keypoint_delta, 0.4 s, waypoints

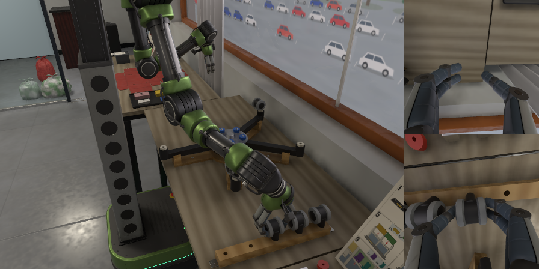R 187 673 616, 0 100 1, -96 0 -30, 43, tips 0 -31 145, 12 29 146, -12 29 147. L 23 518 1609, 9 99 8, -21 -6 98, 36, tips 0 27 145, 12 -26 146, -12 -27 147. Base. Camera 740, -2 50 86, 100 3 0

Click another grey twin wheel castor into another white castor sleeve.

R500492500484499496516499506t500538483i500470489m500470489 L500500500499500505501500496t500500500i500500500m500499500 B500500500
